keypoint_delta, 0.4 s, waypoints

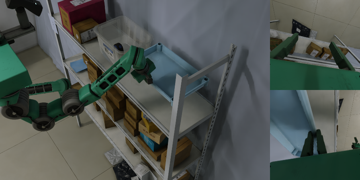R 59 1033 1048, 29 92 27, -74 40 -55, 11. L -481 1548 1300, 0 100 0, -59 0 80, 104. Base. Camera 2576, -1 72 69, 100 1 0

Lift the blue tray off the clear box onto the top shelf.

R502593501487507492503497504 L501500500500501500500501500 B500500500
